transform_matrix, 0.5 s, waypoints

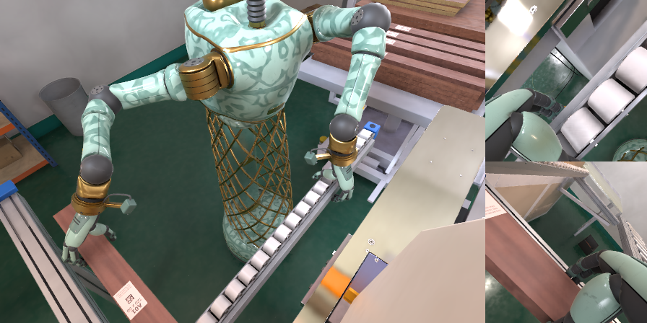R 185 -561 933, 0 -1 -100, 21 -98 1, 59, tips 13 3 105, 18 74 105, 4 76 105. L 361 -33 889, -47 -10 -88, -86 -18 48, 60, tips 13 -3 105, 18 -75 105, 4 -76 105. Camera 598 -413 1491, -56 33 -76, 58 81 -8
right matrix: 0.978 0.208 0.000 0.185 0.208 -0.978 -0.006 -0.561 -0.001 0.006 -1.000 0.933; gripper: 0.059; thumb: 0.013 0.003 0.105; index: 0.018 0.074 0.105; middle: 0.004 0.076 0.105
left matrix: 0.208 -0.856 -0.473 0.361 -0.978 -0.182 -0.102 -0.033 0.001 0.484 -0.875 0.889; gripper: 0.060; thumb: 0.013 -0.003 0.105; index: 0.018 -0.075 0.105; middle: 0.004 -0.076 0.105

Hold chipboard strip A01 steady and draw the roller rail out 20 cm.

right matrix: 0.978 0.209 0.000 0.185 0.209 -0.978 -0.006 -0.562 -0.001 0.006 -1.000 0.933; gripper: 0.036; thumb: 0.014 0.034 0.100; index: 0.017 0.053 0.103; middle: 0.004 0.062 0.103
left matrix: 0.209 -0.856 -0.473 0.361 -0.978 -0.182 -0.102 -0.034 0.001 0.484 -0.875 0.889; gripper: 0.042; thumb: 0.013 -0.020 0.104; index: 0.018 -0.066 0.105; middle: 0.004 -0.068 0.105
